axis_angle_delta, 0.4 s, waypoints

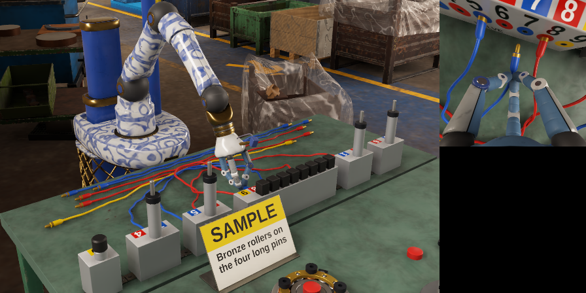R 628 17 58, 35 8 -93, -21 -96 -16, 0, tips 0 -10 146, 6 4 148, -2 5 143. Base. Camera 1652 -839 764, -73 56 -40, 61 79 -1

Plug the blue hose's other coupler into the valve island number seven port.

position: 0.5 0.1 -0.1; rotation: 0.35 -0.26 -0.90 2.5; gripper: 2.4; thumb: 0.0 2.3 -1.4; index: -2.9 -1.7 -2.5; middle: 1.9 -1.5 -1.7
base: 0.0 0.0 0.0
